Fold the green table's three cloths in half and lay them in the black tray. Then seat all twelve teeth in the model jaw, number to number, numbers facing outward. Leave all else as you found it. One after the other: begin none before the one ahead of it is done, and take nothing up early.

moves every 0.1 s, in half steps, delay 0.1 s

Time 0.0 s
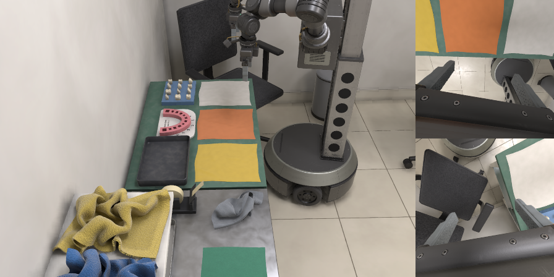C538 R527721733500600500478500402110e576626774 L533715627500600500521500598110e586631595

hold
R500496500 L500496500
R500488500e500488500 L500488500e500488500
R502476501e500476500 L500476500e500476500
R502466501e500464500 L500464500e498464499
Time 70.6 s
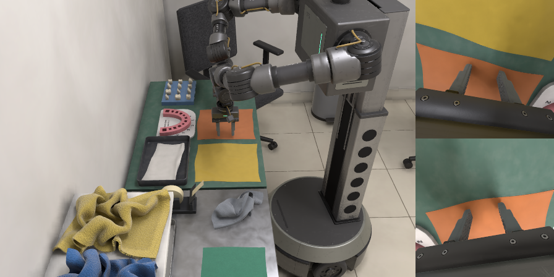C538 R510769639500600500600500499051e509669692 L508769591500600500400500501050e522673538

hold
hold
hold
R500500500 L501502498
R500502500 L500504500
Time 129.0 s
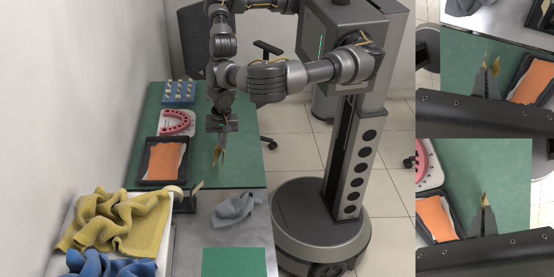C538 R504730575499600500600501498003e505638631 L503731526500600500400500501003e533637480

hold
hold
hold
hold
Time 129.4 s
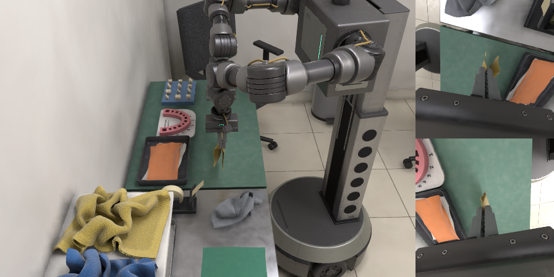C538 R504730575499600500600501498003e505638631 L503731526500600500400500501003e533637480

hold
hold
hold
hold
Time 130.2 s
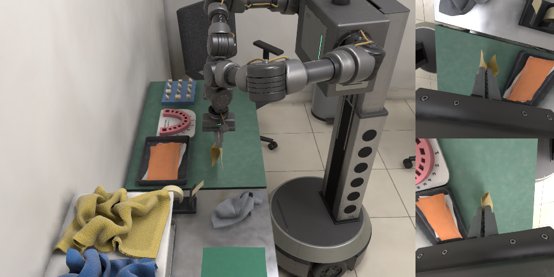C538 R498729575497600500600503499003e505637632 L498729526497600500400497502003e532636480

R459488503500500509500 L459488503499500511500
R459490503502500510500 L460488501502500510500e496490509
R457492502501500512500 L459490503502500510500
R457492502499500511500 L457492502501500512500
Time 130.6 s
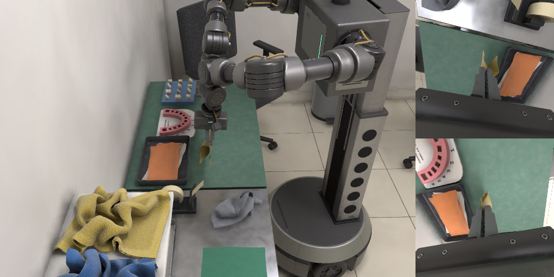C538 R489727576489599501599511499003e505635631 L489727527490599501401490502003e531634482

R457494502499500511500 L457496502499500511500
R454494503499500511500 L454494503499500511500
R455496501501500512500 L454496503499500511500
R453498502501500512500 L453496502501500512500
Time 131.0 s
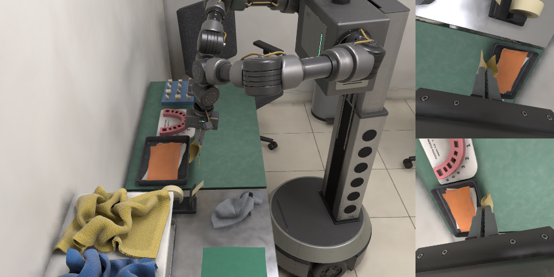C538 R480726576482598500598518499003e505634630 L480726527482598500402482502003e530635485

R451498501501500512500e503496493 L451498501501500512500
R448500502500500513500e503498495 L448500502500500513500
R444500502500500513500e503500488 L444500502500500513500
R441500503500500513500 L441500503500500513500
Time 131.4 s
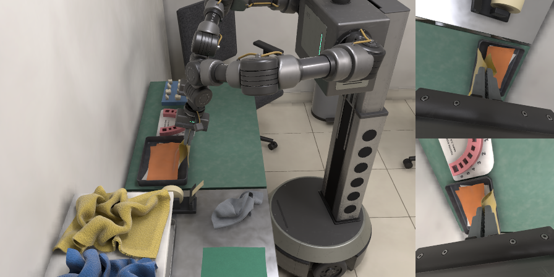C538 R469726576474596501596526499003e506634628 L468726527474597501403474502003e528636488

R439498502500500513500 L438500504499500515500
R439500502499500515500 L438500504501500516500
R439500502499500515500 L441500503501500516500
R441500503499500515500 L442500501500498513500
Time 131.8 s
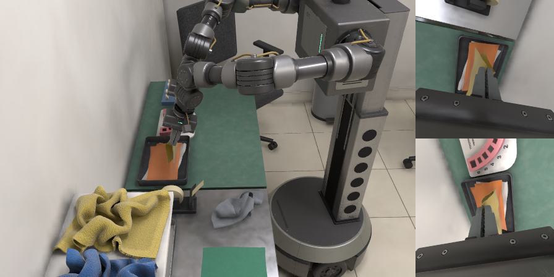C538 R456726576464593501593536499003e506637626 L455726528464593501407464502003e526639492

R445500500500500513500 L444500502500500513500
R446500501501500512500 L445500503500500513500
R453502502499500511500 L453500500499500511500
R460502501500500509500 L460500501500500509500
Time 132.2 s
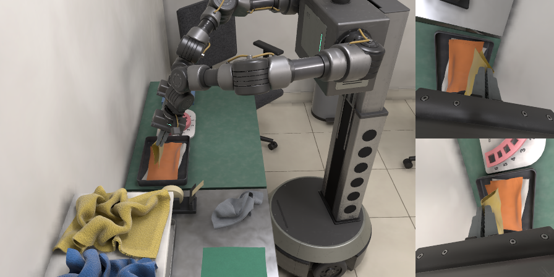C538 R444726576457590501590543499003e507640623 L444726528456590501410456501003e524642497

R462502500501500507500 L462502502501500507500
R466504501499500506500 L465506503499500506500
R469508501499500506500 L468508502500500504500
R468510502499500506500 L469512501500500504500
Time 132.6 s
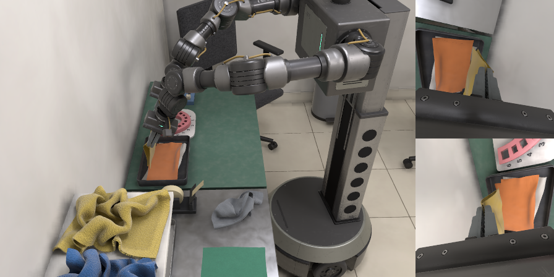C538 R437727576453588500588547499003e508645619 L436727528453588501412453501003e522645502

R471514500500500504500 L472514502500500504500
R476516500e509540480 L478516500500500504500
R483516499501500503500e510538485 L482516500500500504500
R488518501e505530489 L489516499
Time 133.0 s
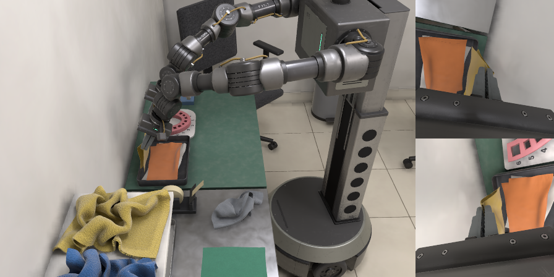C538 R432730576451587501587549499003e510652615 L431731528450587501413450501003e521650507

R496518500e505520494 L496516503e495510511
R499516502499500502500e501514498 L498514499
R504518502 L502518501
R505524503 L506526501
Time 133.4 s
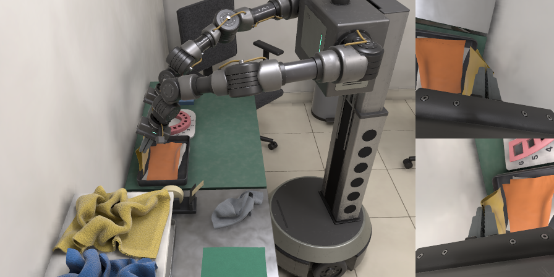C538 R431734577450587501587550499003e510655614 L430733528450587501413450501003e520651508

R504524500 L504524500
R504522497 L505522498
R508520497 L510520498
R513520500 L513518500
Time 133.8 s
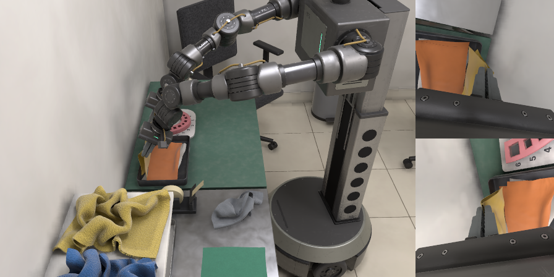C538 R432739576450587501587550499003e511659614 L432739528450587501413450501003e521654508

R520520501 L518518500
R524522500 L521522501
R527524500 L527526500
R531526499 L532528498
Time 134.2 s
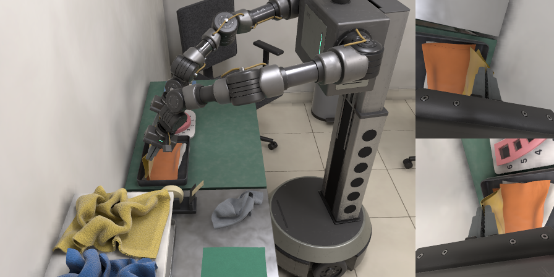C538 R437744576450587500587550499003e509659618 L436744528450587501413450501003e522656504

R536528499501500503500 L536530499501500503500
R538530500 L538530500
R538532500500500504500 L539532501500500504500
R536532499500500504500 L537532498500500504500
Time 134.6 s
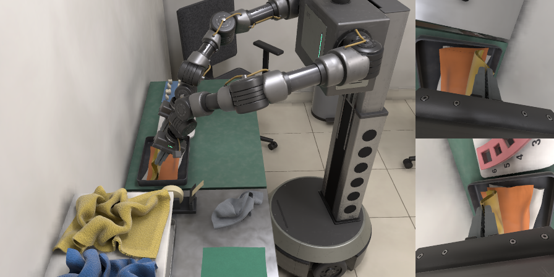C538 R445750576448586501586552499003e507661623 L444750528448586501415448501003e524658497

R536534499500500504500 L536534499500500504500
R534532499500500504500 L534532499500500504500
R531532499500500504500 L531530499501500507500
R527530500499500506500 L527530500
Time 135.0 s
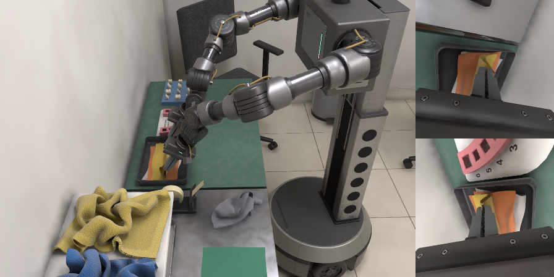C538 R452757576445584501584555499003e507665624 L451757528445583501417445501003e526662492

R524528500 L522528500500500504500
R520524501500500504500 L520524501500500504500
R517520501 L518520500
R515518501 L515516501
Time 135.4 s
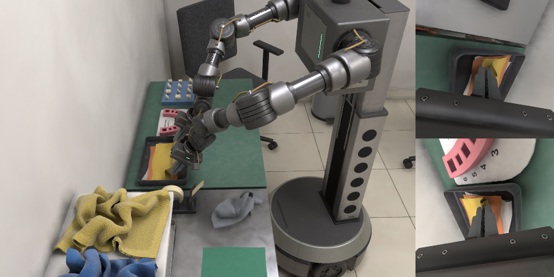C538 R456763576443582501582557499003e508669625 L456763528443582501418443501003e528666489

R511512501 L511512501
R509510500 L509510500
L504506500
hold
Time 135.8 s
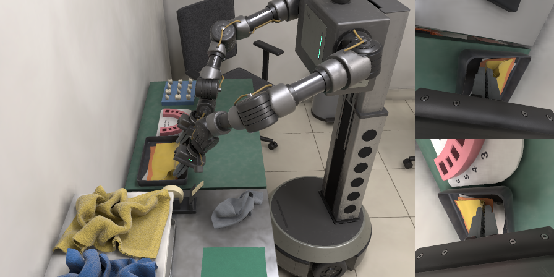C538 R458765576443582501582557499003e508671625 L458765528443582501418443501003e528667489

R500500500
hold
R500500500500500500515 L500500500500500500516
R502498501 L502498501
R504498500 L504498500
R502498501 L502496501
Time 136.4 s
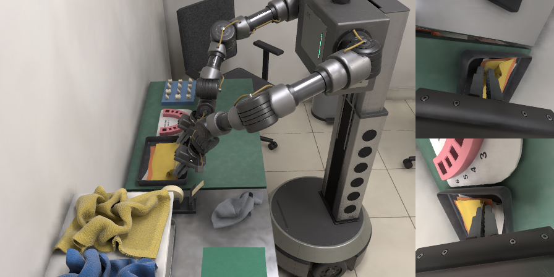C538 R458765576443582501582557499003e508670625 L458765528443582501418443501019e529667489

R500496500 L498496499
R497496501 L497496501
R498496499 L500496500
R502494501 L502494501
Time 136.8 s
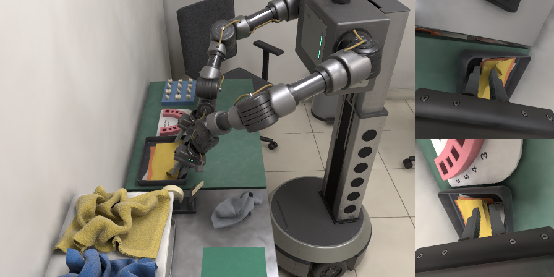C538 R458764576443582501582557499018e508670625 L458764528443582501418443501019e528667489

R504490500 L504492500
R507486499 L507486499
R509480500 L510480498
R511472501 L509472500
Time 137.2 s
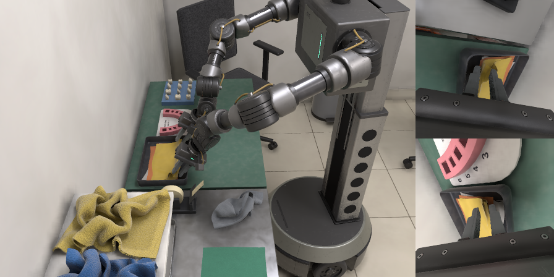C538 R459761576443582501582557499018e507668626 L459761528443582501418443501019e529664487

R511466501 L511466501
R512460499 L512460499
R513454500501500498506 L515454501500500500506
R526458501500500491500 L528460502500500491500
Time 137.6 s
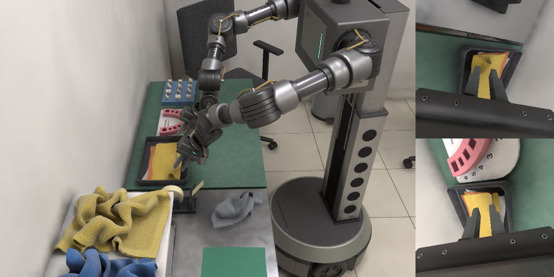C538 R462753576443582501582557499018e506662628 L462753528443582501418443501019e530658484

R538466505501500485510 L538466505499500484510
R546470506501500480500 L544468505499500479500
R545470508499500479505 L546470506500500478505
R545470508499500479500e494470517 L544468505499500479500
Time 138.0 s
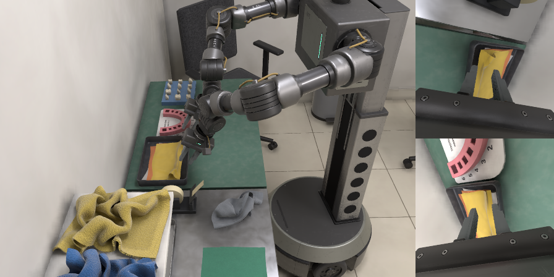C538 R471746578454589500589546499033e504657631 L470746529454589501411454501034e530651483

R542472505501500480500e497464507 L542472505499500479500e498472504
R526480501502500487500e497474501 L527482504
Re498492499 L511496501
hold
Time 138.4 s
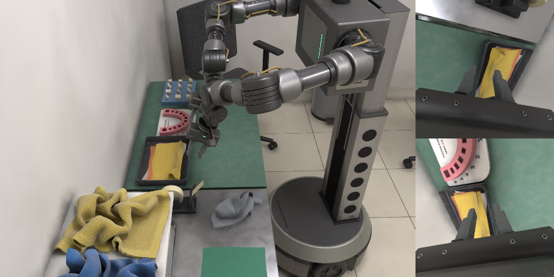C538 R477742578462593501593538500033e504652632 L476742530462592501408462501034e530647483

hold
hold
R502500501
hold
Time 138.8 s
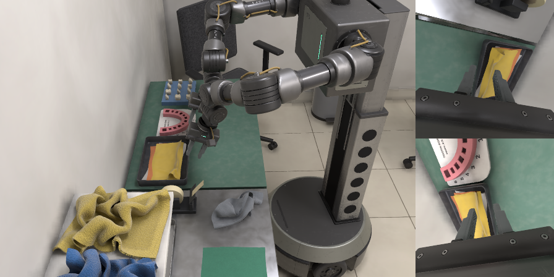C538 R476742578462593501593538500033e504652632 L476742530462592501408462501034e530647483

R502502501
hold
hold
hold
R475504497498502499487 L474506499498500499487
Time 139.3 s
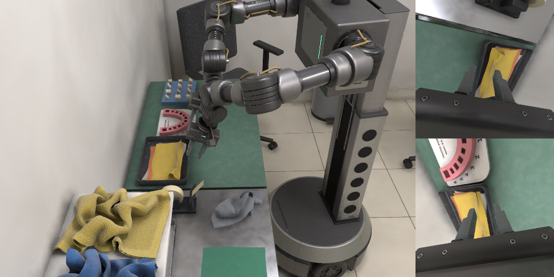C538 R477742578462593501593538500033e504652632 L476742530462593501408462501034e530647483

R448512493498502499477 L448514497498500499477
R437518492 L437520497
R439520493500500500482 L440520496500500500480
R445520494 L446518496
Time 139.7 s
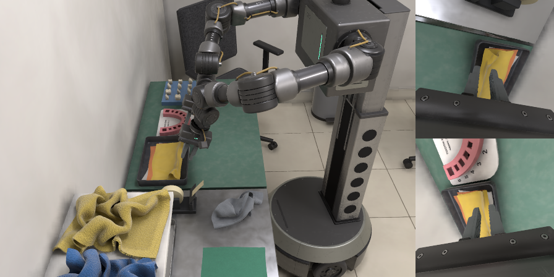C538 R467745577463593501593537498004e504655629 L466745529463593500407463501006e527651489

R451520496499500502495 L453518497500500500495
R455520496 L454520498
R457522497 L457524497
R459528498 L459528498
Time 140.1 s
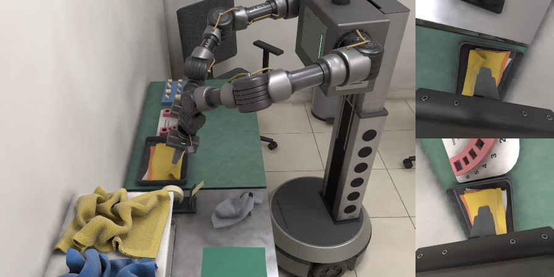C538 R456750576463593500593537498000e507660624 L456750528463593500407463501000e524656496

R461530497 L461528497
R463532498500500500500 L466532497
R468532498 L468532498
R476532500 L476532500
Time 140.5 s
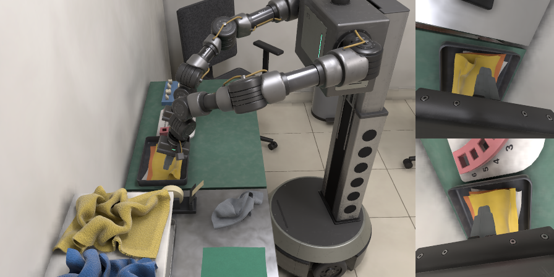C538 R448756575463593500593537498000e512668616 L448757527463593500407463501000e522663505

R483528499 L482528500
R494524499 L494524499
R501520498 L502522501
R504516500 L504516500
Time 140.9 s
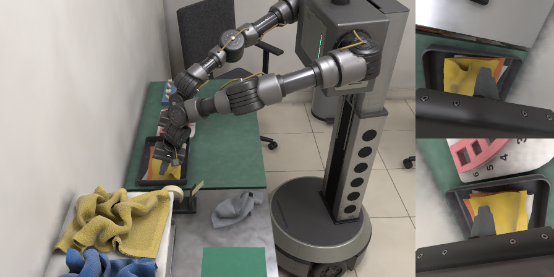C538 R445762575463593500593537499000e517675608 L445762527463593500407463502000e522668509

R507512499 L507512499
R511508501 L512506499
R513504500 L515502501
R515500501 L515500501
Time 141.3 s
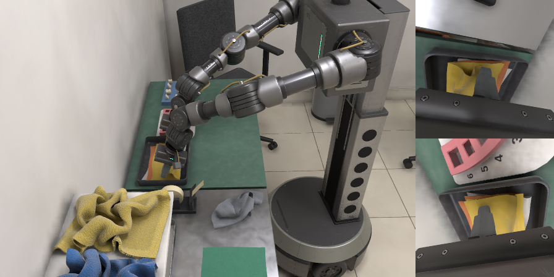C538 R447765575463593501593537498000e515675612 L446765527463593500407463502000e522668507

R518498500 L520500501
R520498501 L520500501
R520500501 L519500498
R518502500 L516500499
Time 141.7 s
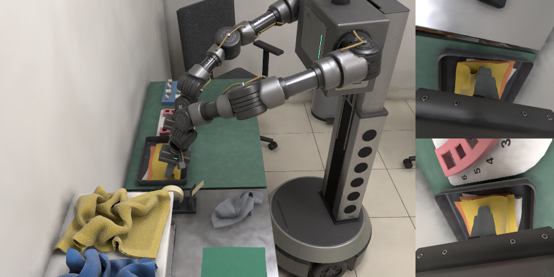C538 R451765575463593500593537498000e512673617 L450765527463593500407463501000e523667503

R516500499 L516500499
R516500499 L516500499
R515500501 L515500501
R513500500e497490505 L513500500
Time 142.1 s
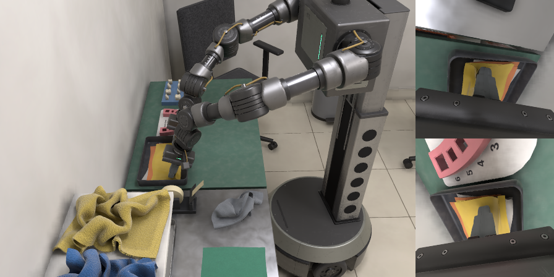C538 R454765575463593500593537498000e510672620 L454765527463593500407463501000e524666500

R512500499 L512500499
R509500500 L509500500
hold
hold
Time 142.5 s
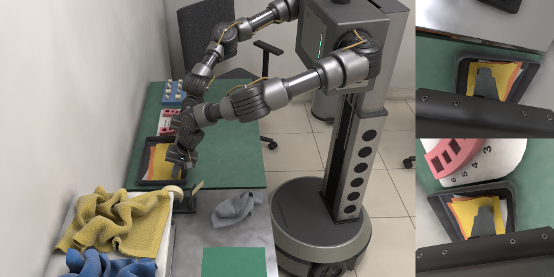C538 R456765575463593500593537498000e510671620 L456765527463593500407463501000e524665498

hold
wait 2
L500500500
R500502500 L500502500
hold
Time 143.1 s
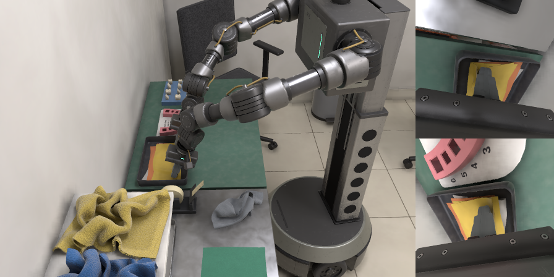C538 R456765575463593500593537498000e510671620 L456765527463593500407463501000e524666499

R500502500 L500504500
hold
hold
R500500500
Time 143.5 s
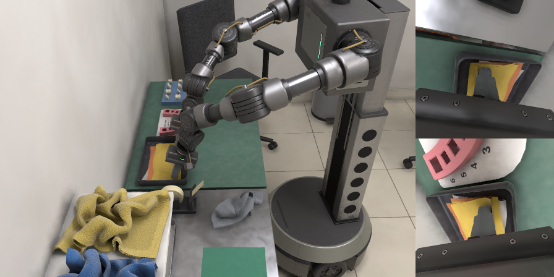C538 R456765575463593500593537498000e510671620 L456766527463593500407463502000e524666499

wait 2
R503494499 L502492501
R503488499 L502484501502498501500
R504480502500498500500 L504478500
R505474503 L506474501500500500500
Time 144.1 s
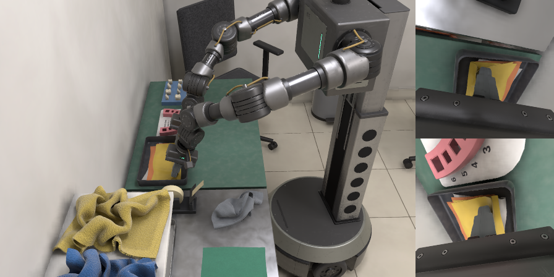C538 R457763575463593500593537499000e509669621 L456763527463593501407463500000e525664497

R513464504 L514464502
R522458506 L522456506
R534454507 L533454509
R540452510500500500510 L538454509500500500510
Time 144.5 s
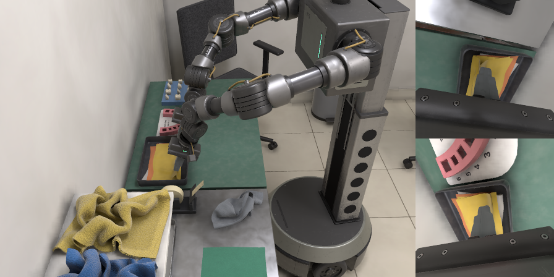C538 R461755576463593500593537499000e506663627 L460755528462593501407462501000e525657492

R540456510500500500507 L540456508501500498507
R539462507501500498511 L539460507501500498511
R539466507 L539464507499500497500
R539468506500500496518e495470511 L539468506500500496511
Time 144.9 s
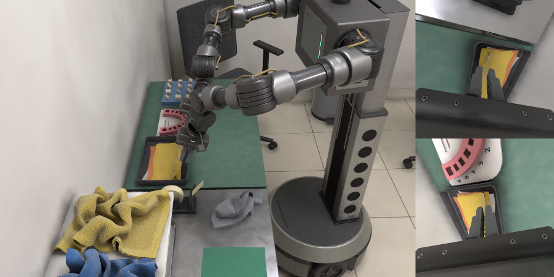C538 R469746578463593500593537499010e504656632 L469746530463593501407463501011e527651487

R539472507 L539472506500500496500
R539474507500502496500 L539476507500500496500
R524484505e498478504 L524484505
R508496502501500498500
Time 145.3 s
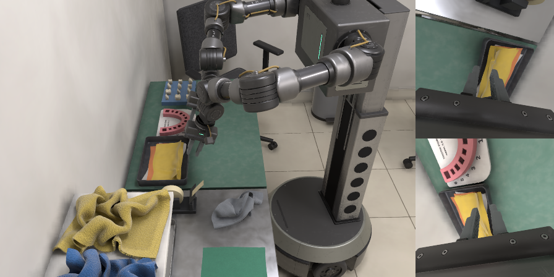C538 R477741579465594500594535498022e503651634 L476741531465594501406465501022e529646485

hold
hold
hold
hold
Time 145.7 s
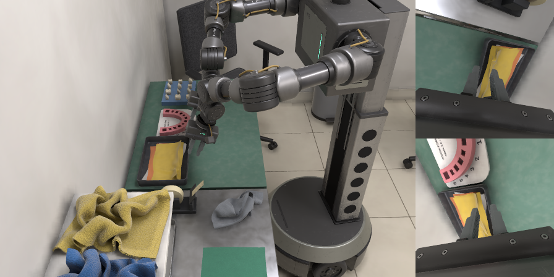C538 R476741579466594500594534499022e503651634 L476741531466594501406466501022e529646485

hold
R500498500
hold
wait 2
R479508492499500497491 L479508499499500497492
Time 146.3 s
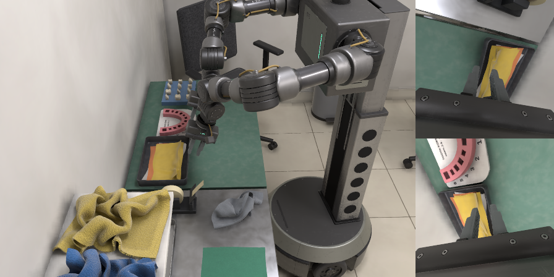C538 R476741579466594500594534499022e503650634 L476741531466594501406466501022e529646485

R459516485500500496486 L457516497499500497486
R450522485 L449524496500500496500
R454526489499500497494 L452526493500500496488
R460526490499500497500 L461526493
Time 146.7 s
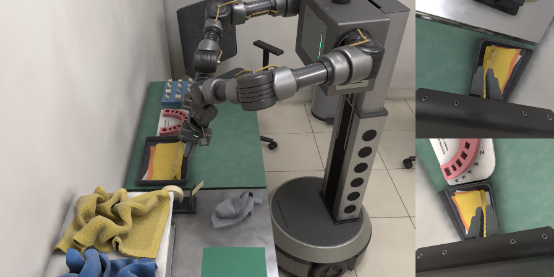C538 R468745577468595500595532499000e504654629 L468745530468595500405468501000e526650491

R465526494 L468526493
R474528494 L472526493500500500500
R476532495500500500500 L476532495
R479538497 L479536497
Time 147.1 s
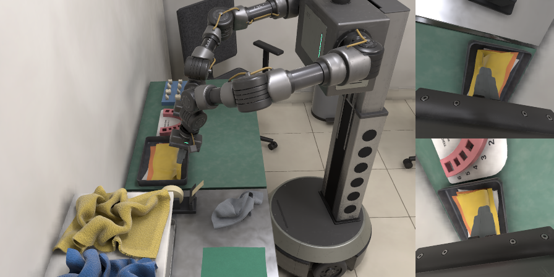C538 R462750575469595500595531499000e507660624 L461751529469595501405469501000e524655495

R483540499 L484542497
R490540497 L487540498
R492536498 L494536499
R498530499500500500500 L500530500
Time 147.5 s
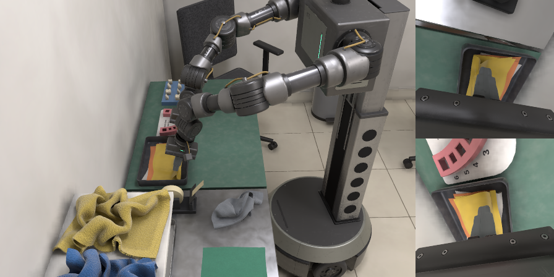C538 R458759574469595500595531499000e509667620 L458759528469595500405469501000e523662499

R505522498 L505524498
R509518500 L507516499
R509514500 L509512500
R506512501 L509512500
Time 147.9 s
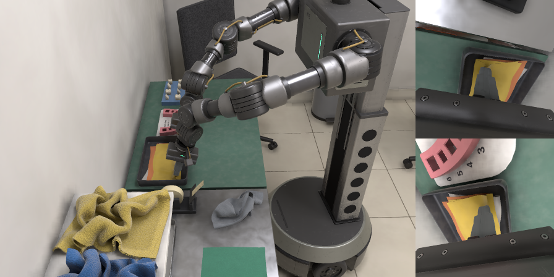C538 R459764574470595500595530499000e510670619 L458764528469595500405469501000e524664499

R506510501 L504512500
R504510502 L503510499
R502508501 L502506501
R500504500 L502502501
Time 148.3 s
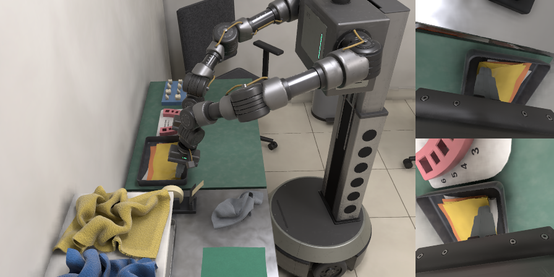C538 R460766574469595501595531499000e511671619 L459766528469595500405469501000e524666499

hold
L500500500
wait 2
R500502500 L500502500
L500504500
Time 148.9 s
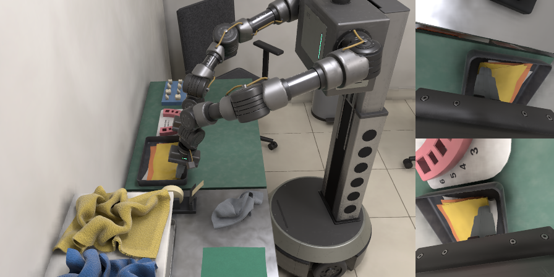C538 R460767574469595500595531499000e511671619 L459767528469595500405469501000e524666499

R500504500 L500504500
R500504500 L500504500
R502504501 L502504501
R502504501 L502504501
